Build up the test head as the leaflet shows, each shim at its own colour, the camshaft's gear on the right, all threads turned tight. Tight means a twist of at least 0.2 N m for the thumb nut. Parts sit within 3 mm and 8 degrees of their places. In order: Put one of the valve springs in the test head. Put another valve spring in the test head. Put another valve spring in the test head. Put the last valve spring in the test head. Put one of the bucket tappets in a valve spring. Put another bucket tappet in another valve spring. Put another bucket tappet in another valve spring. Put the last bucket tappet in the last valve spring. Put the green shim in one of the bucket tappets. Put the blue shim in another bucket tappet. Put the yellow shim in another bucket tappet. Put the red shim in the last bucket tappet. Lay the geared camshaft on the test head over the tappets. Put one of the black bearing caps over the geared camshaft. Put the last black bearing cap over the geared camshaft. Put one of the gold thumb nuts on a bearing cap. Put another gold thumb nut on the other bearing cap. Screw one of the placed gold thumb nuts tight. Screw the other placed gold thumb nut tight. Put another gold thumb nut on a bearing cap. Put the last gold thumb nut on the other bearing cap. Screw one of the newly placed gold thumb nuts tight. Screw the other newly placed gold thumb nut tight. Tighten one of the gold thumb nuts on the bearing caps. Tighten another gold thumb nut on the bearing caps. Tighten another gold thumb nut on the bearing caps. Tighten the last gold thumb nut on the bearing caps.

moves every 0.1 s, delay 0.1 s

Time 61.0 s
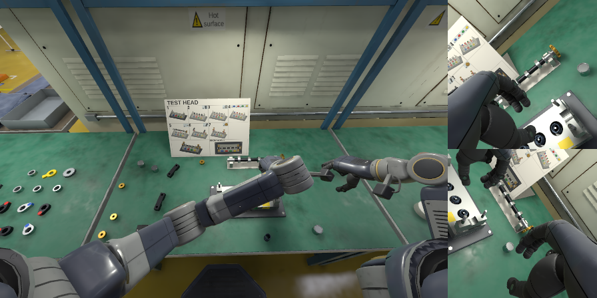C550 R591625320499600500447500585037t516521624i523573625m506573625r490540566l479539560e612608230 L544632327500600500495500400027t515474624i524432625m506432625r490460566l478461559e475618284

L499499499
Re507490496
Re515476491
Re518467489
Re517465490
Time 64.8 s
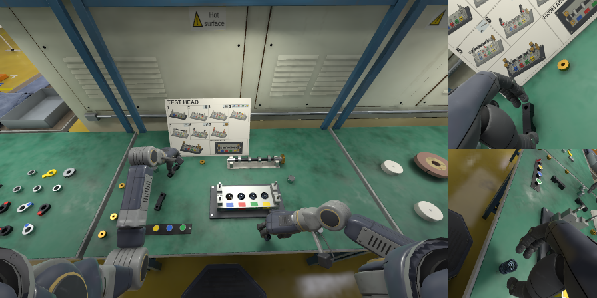C550 R545664289500600500401500514037t516521624i523573625m506573625r490540566l479539560e624590237 L442658358500600500488500401046t515484624i524423625m506423625r490460566l478461559e438634261

L451512515e481491514
L453511514500501501500
L461508511
L471506508501501500500
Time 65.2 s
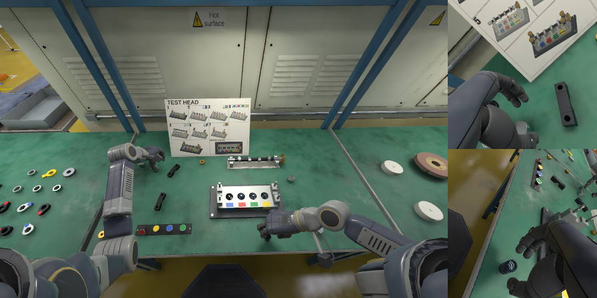C550 R545664288500600500401500514037t516521624i523573625m506573625r490540566l479539560e624590237 L418664366500600499486499401046t515484624i524423625m506423625r490460566l478461559e429629268

L484503504
hold
hold
L501500498
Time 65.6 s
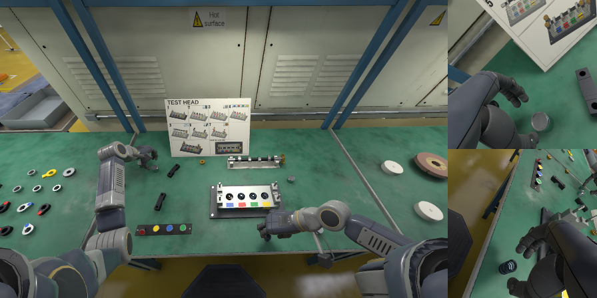C550 R545664288500600500401500514037t516521624i523573625m506573625r490540566l479539560e624590237 L413665368500600500485500401046t515484624i524423625m506423625r490460566l478461559e428628269

hold
hold
hold
L501500499
hold
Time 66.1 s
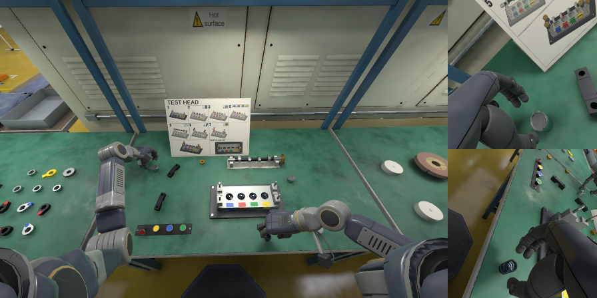C550 R545664288500600500401500514037t516521624i523573625m506573625r490540566l479539560e624590237 L413665367500600500486500401046t515484624i524423625m506423625r490460566l478461559e428628269

hold
hold
Re498504498
Re492514489
Re487523481
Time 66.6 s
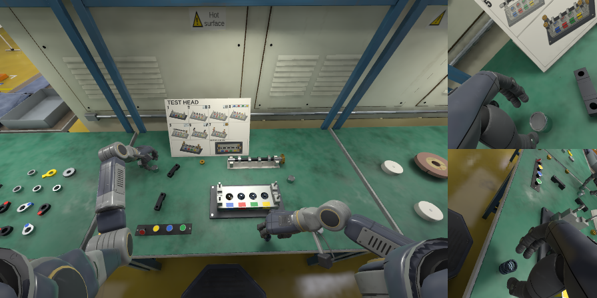C550 R545664288500600500401500514037t516521624i523573625m506573625r490540566l479539560e624590236 L413665367500600500486500401046t515484624i524423625m506423625r490460566l478461559e428628269

Re483526479
Re482525482
hold
Re495507497
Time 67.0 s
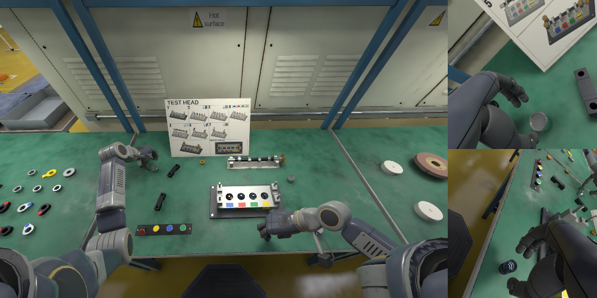C550 R545664288500600500401500514037t516521624i523573625m506573625r490540566l479539560e617601228 L413666368500600500486500401046t515484624i524423625m506423625r490460566l478461559e428628269

hold
hold
hold
R497505499e501500505
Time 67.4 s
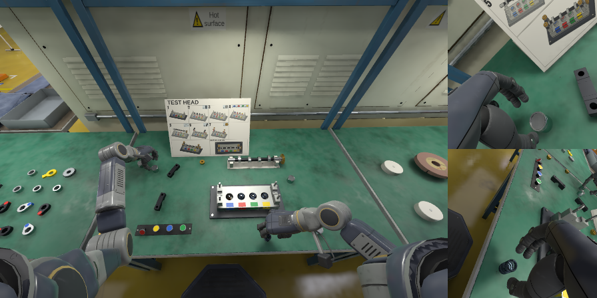C550 R545664289500600500401500514037t516521624i523573625m506573625r490540566l479539560e616602227 L413666367500600500486500401046t515484624i524423625m506423625r490460566l478461559e428628269

R495511500e503499509
R496513500e503499510
R499512500e503498508
R500510500e504497508
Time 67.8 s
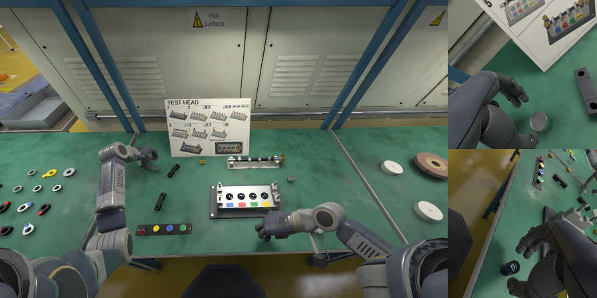C550 R543668289501600500401501514037t516521624i523573625m506573625r490540566l479539560e617602229 L413666368500600500486500401046t515484624i524423625m506423625r490460566l478461559e428628269

R500508499t499503500i500497500m500496500e504496508
R500505499t499511500i500489500m500488500e504495507
Rm500488500e505493507
R500500499t500509500m500495500e505493508
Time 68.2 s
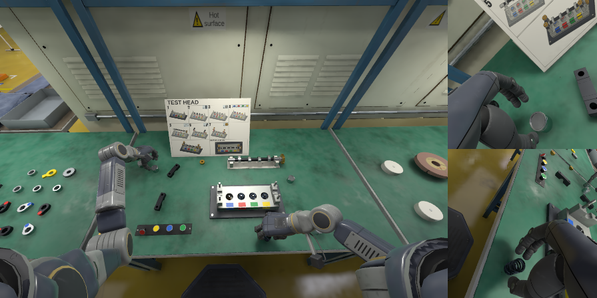C550 R543671289500600500401500514024t515527624i523566625m506565625r490540566l479539560e619599233 L413666367500600500486500401046t515484624i524423625m506423625r490460566l478461559e428628269

Rt500503500i500496500m500497500e505494507
Rt501500499i500501500m500498499
Rt501504498i500498499m500496498r500501498l500501498
Rt501509497i499496499m500495498r500500497l501500497
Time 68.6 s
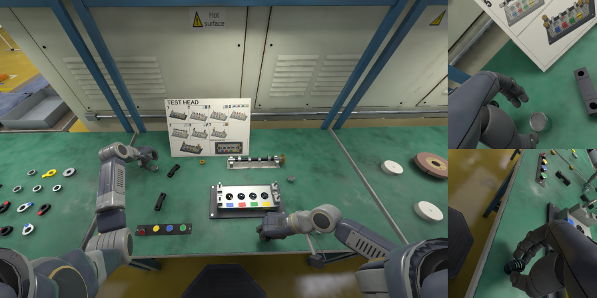C550 R543671289500600500401500514017t515530624i524563625m506562625r490540566l479539560e620598235 L413666367500600500486500401046t515484624i524423625m506423625r490460566l478461559e428628269

Rt500508498i499497499m500497499r500500497l501501497
Rt500505499r500500497l501501497
R500499499i500497499r500500497
R500498499r500500497l500500498
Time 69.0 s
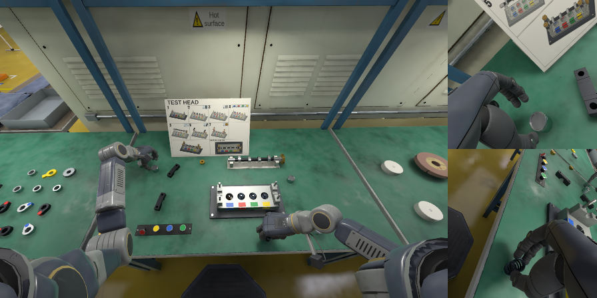C550 R543671289500600500401500514016t515531624i523563625m507561625r490540562l479540556e620598235 L413666367500600500486500401046t515484624i524423625m506423625r490460566l478461559e428628269

R499495499t500506499r500500497l500500498
R499489500500503500500
R497482502500507500500m499496499r500501498l500501498
R490478510500515500500e503495505
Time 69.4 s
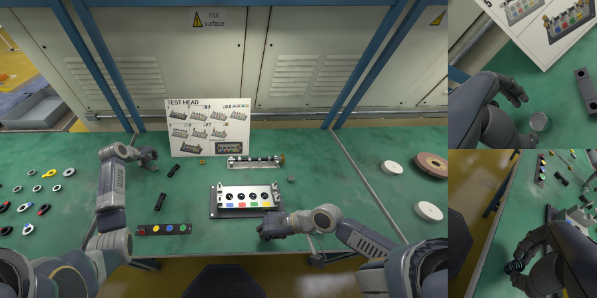C550 R543669289500600500401500516016t515531624i524562625m507561625r490540559l479540553e620597234 L413666367500600500486500401046t515484624i524423625m506423625r490460566l478461559e428628269

R481477519500523500500e497507510
R473480526500528500500i499496500r499501499l500501499e484530509
R469483530501531500500t501507498e470548509
R467486533501532500500e456557511
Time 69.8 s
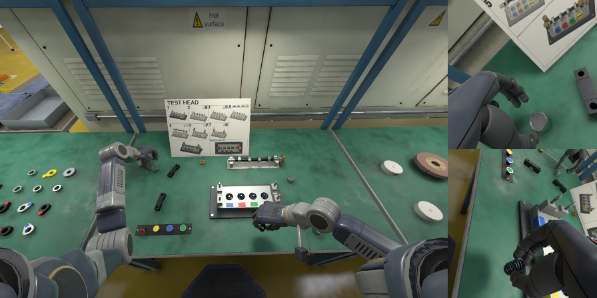C550 R534659298500600500413501550015t515531624i524562625m506560625r490542557l478542552e614607238 L413666367500600500486500401046t515484624i524423625m506423625r490460566l478461559e428628269

R468488534501533500500t501508498m500496499r500501499e442559513
R469491533500532500500t500509497i499495498m500495498e432555514
R470494532500530500500t500510497r500501499e423547512
R473497527501526500500i499494498m500494498e422535504
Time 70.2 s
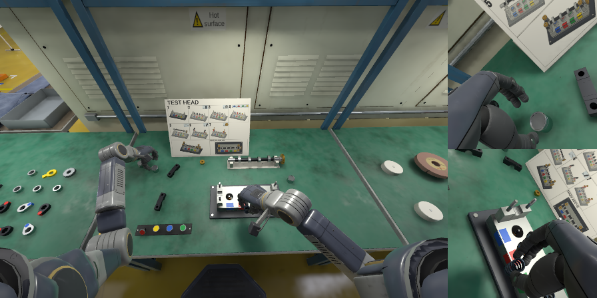C550 R522655311500600500441500581015t515531624i523562626m506560625r490542556l478542551e595626242 L413666367500600500486500401046t515484624i524423625m506423625r490460566l478461559e428628269

R478500521501522500500
R482501517500519499500m500495498
R484504515500517499500
R486507512500515499500e439498487
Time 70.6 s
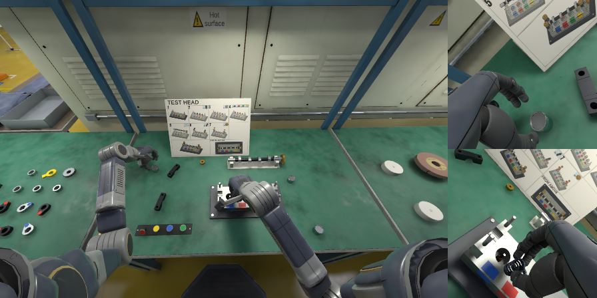C550 R511654323500600500476500597014t514532624i523562625m506560625r490543556l478542551e552637237 L413666367500600500486500401046t515484624i524423625m506423625r490460566l478461559e428628269

R491507509500510499500e465496495
R497503504501504500500t500509498m500496498e486498498
R500501500t500507499i500496499m500497499e497500499
hold
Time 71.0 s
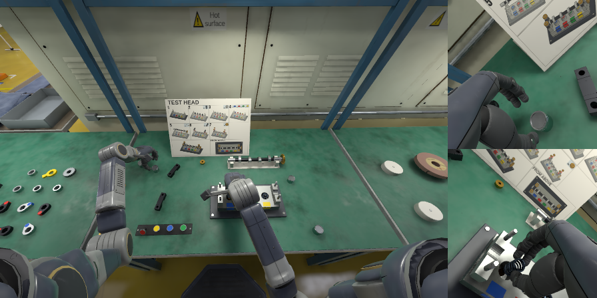C550 R508656326500600500488500599014t514531624i523562625m506560625r490543556l478542551e543636236 L413666367500600500486500401046t515484624i524423625m506423625r490460566l478461559e428628269

hold
R500499499500500500500
hold
R501502499
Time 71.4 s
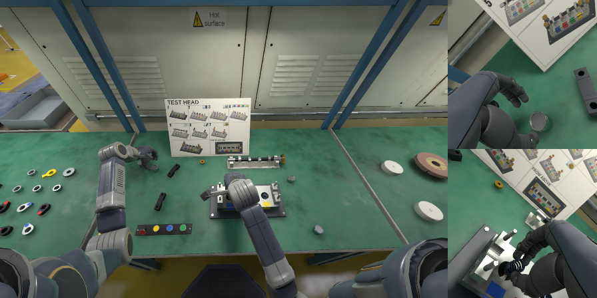C550 R507656326500600500488500599015t514531624i524562625m506560626r490543556l478542551e543636236 L413665367500600500486500401046t515484624i524423625m506423625r490460566l478461559e428628269

R502505499
R502507499
R502510499
R502511499
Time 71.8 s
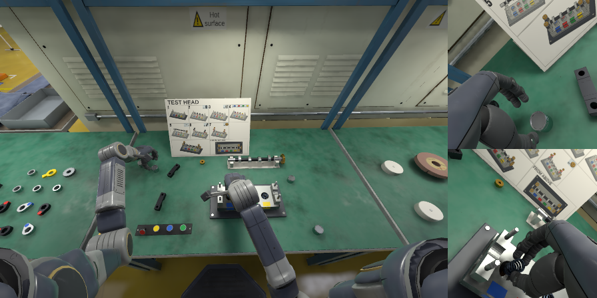C550 R508659326500600500488500599015t514531624i524562625m506560626r490543556l478542551e546637236 L413665367500600500486500401046t515484624i524423625m506423625r490460566l478461559e428628269

R501511498
R501509498
R501507499
R500504499
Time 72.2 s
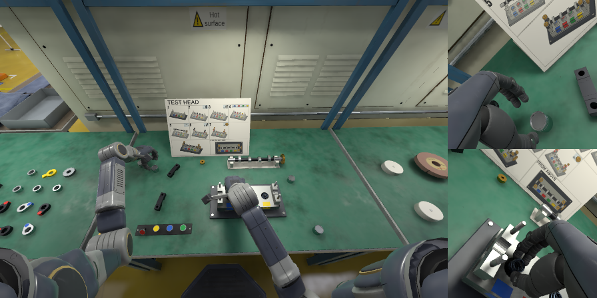C550 R508663326501600500488500599015t514531624i524562625m506560626r490543556l478542551e551637237 L413665367500600500486500401046t515484624i524423625m506423625r490460566l478461559e428628269

R500501499
Rt502508498m500496498
Rt502509497i499495498m500495498
Rt502507498i499496499m500496499 L501498500
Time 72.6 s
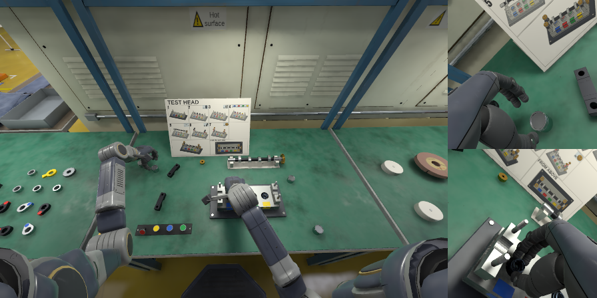C550 R508664326500600500488500599015t514531624i524562625m506560626r490543556l478542551e551637237 L413665367500600500486500401046t515484624i524423625m506423625r490460566l478461559e428628269

Rt500502500i500499500m500499500 L501491499
Rt500499500i500501500m500501500 L501483499
Rt500498500i500502500m500503500 L500481499
R501499498t500497500i500504500m500504500 L500484499
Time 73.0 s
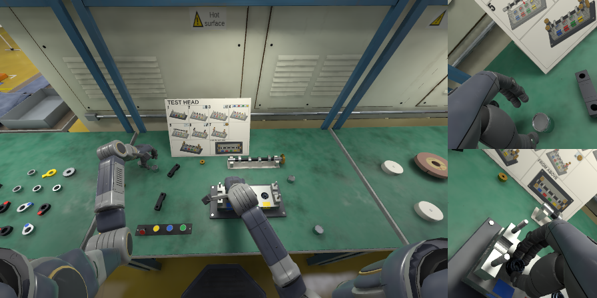C550 R508664326500600500488500599017t514530624i524563625m506561626r490543556l478542551e551637237 L413661367500600500486500401046t515484624i524423625m506423625r490460566l478461559e427628270

R501493499t500495500i500505500m500505500e494499500 L500490499
R501484499m500507500r500500503l501498503
R501474499t501497500m500504500r500499504l500499503 L501499499
R500468499t501499500r500498507l500498505
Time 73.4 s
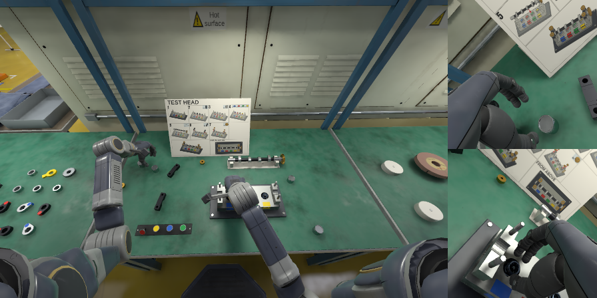C550 R508659326500600500488500599027t514525624i524568625m506568626r490542558l479541553e545637236 L413658367500600500486500401046t515484624i524423625m506423625r490460566l478461559e427627270

R500466499t501500500r500499504l500499503
R501467499r500501503e466491504
R501473499r500500502l500500502
R502481499r500500502
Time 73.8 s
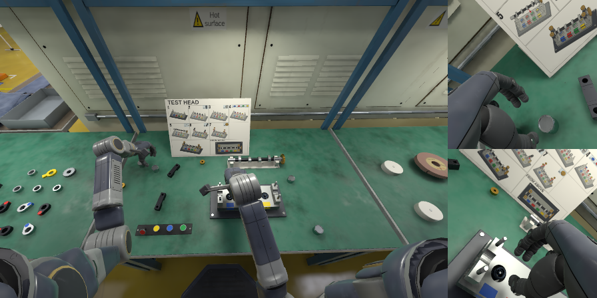C550 R508647326500600500488500599028t515525624i524568625m506568626r490541563l478540556e533634236 L413658367500600500486500401046t515484624i524423625m506423625r490460566l478461559e427627270

R501490499
Rr500499501l501500501
Rr500499501l501500501
Rr500499501
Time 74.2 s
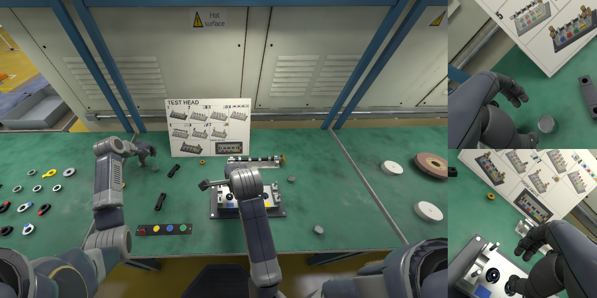C550 R508642326500600500488500599028t515525624i524568625m506568626r490540565l479539559e528632237 L413658367500600500486500401046t515484624i524423625m506423625r490460566l478461559e427627270

hold
hold
R502500498
L502498499
R502500498
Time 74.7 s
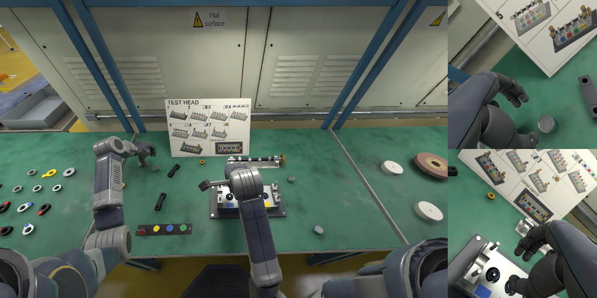C550 R508642326500600500488500599028t515525624i524568625m506568626r490540566l479540559e528632237 L413658367500600500486500401046t515484624i524423625m506423625r490460566l478461559e427627270

hold
R501500499
hold
B500496500
B499484500
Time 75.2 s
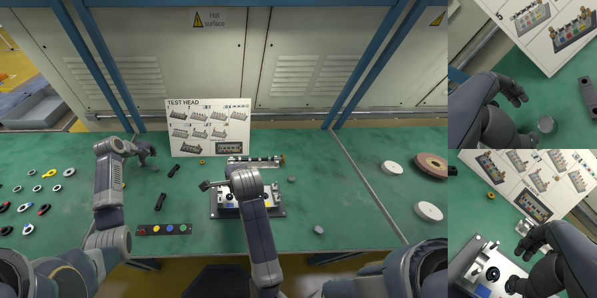C550 R508642326500600500488500599028t515525624i524568625m506568626r490540566l479540559e529633237 L414658367500600500486500401046t515484624i524423625m506423625r490460566l478461559e428627270

B499468500
B498454501
B498449501
B498451500
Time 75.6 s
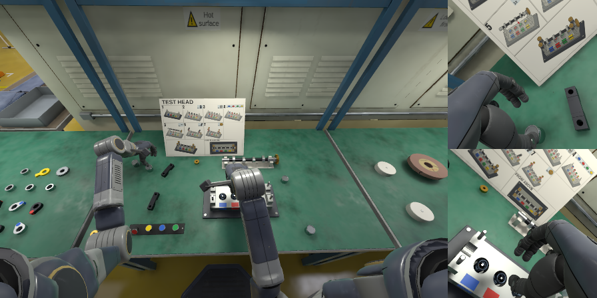C550 R509642326501600500488500599028t515525624i524568625m506568626r490540566l479540559e534633237 L415658367500600500485500401046t515484624i524423625m506423625r490460566l478461559e432627270

B498461500
B499476500
hold
hold
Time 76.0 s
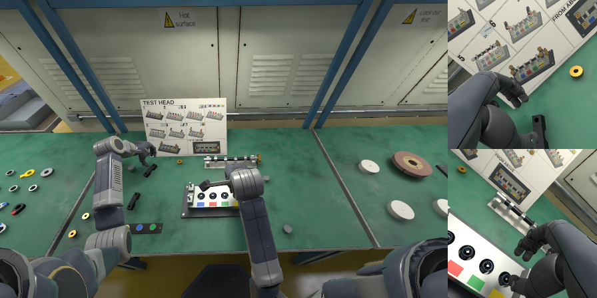C550 R507642326500600500488500599028t515525624i524568625m506568626r490540566l479540559e526632237 L412657367500600500486500401046t515484624i524423625m506423625r490460566l478461559e424627271

L496501500
hold
hold
hold
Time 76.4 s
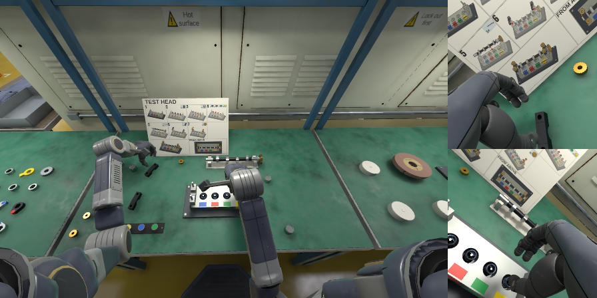C550 R508642326501600500488500599028t515525624i524568625m506568626r490540566l479540559e530633237 L414658368501600500486500401046t515484624i524423625m506423625r490460566l478461559e428627270

hold
hold
hold
hold
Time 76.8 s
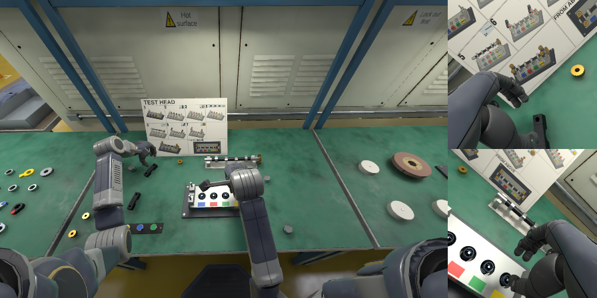C550 R508642326500600500488500599028t515525624i524568625m506568626r490540566l479540559e529633237 L413658368500600500486500401046t515484624i524423625m506423625r490460566l478461559e427627270

R502488499
R502477499
R501476499e472488506
R500482499e474487502
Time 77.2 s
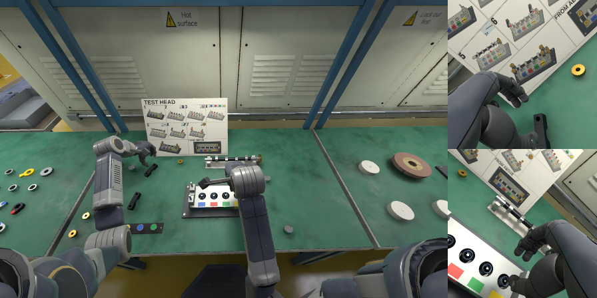C550 R508637326500600500488500599028t515525624i524568625m506568626r490540566l479540559e524631238 L413658368500600500486500401046t515484624i524423625m506423625r490460566l478461559e427627270

R501490499e483491501
hold
R502499499
hold
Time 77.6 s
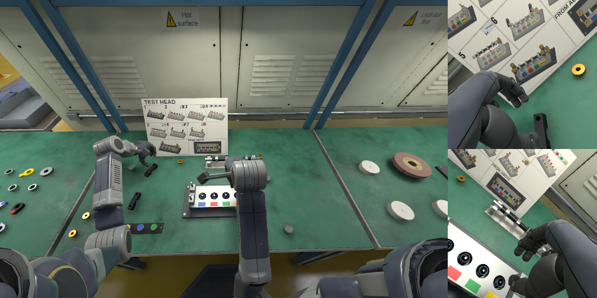C550 R508632326500600500488500599028t515525624i524568625m506568626r490540566l479540559e517627238 L413658368500600500486500401046t515484624i524423625m506423625r490460566l478461559e427627271

hold
hold
R501497499 L501497499
R501491499e500491500 L501490499e500491501
R501483499e500482500 L501482499e500482501
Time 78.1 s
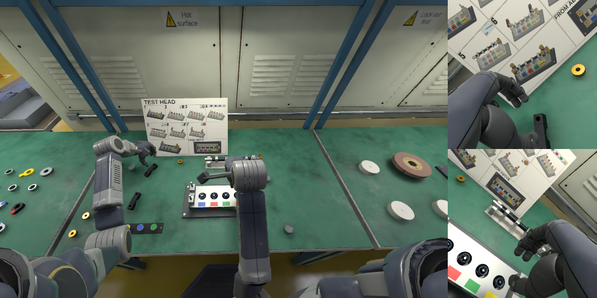C550 R508632326500600500488500599028t515525624i524568625m506568626r490540566l479540559e516626239 L414657367500600500486500401046t515484624i524423625m506423625r490460566l478461559e427626271

R501477499e499477500 L501476499e500477501
R501477498e498477501 L501476498e499478501
R501480499e500480500 L501479499e500479501
R501487499e503485500 L501487499e500483500
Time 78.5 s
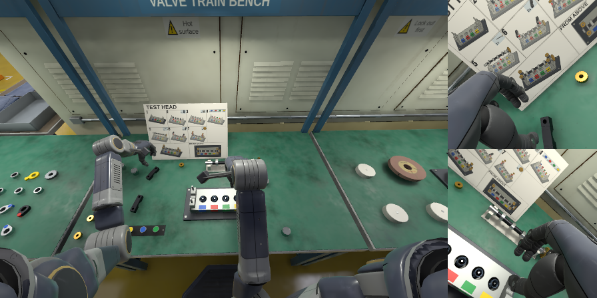C550 R508631326500600500488500599028t515525624i524568625m506568626r490540566l479540559e516625239 L413657367500600500486500401046t515484624i524423625m506423625r490460566l478461559e427626271

L501495499
R501499499 L501499499
hold
hold
